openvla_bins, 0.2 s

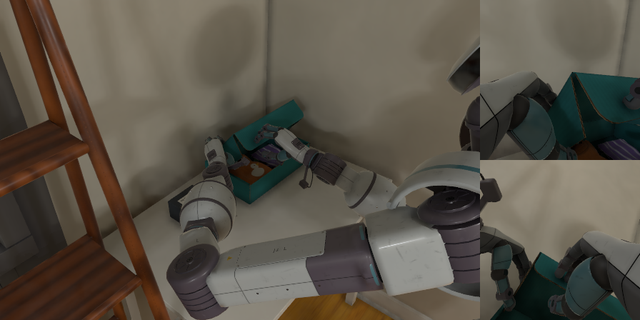R 81 -48 1406, -66 7 75, -39 -89 -25, 35, tips 22 31 153, 30 85 154, 6 87 155. L -42 -21 1460, 35 8 93, 57 77 -28, 81, tips 22 -9 153, 29 -109 155, 4 -112 155. Base. Camera 999, -1 -81 -58

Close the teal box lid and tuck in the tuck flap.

129 127 124 124 129 124 76 128 128 128 128 128 128 128 127 128 128 129 128 128 128 128 175 128 130 128 128 128 128 128 128 128 128 128 128
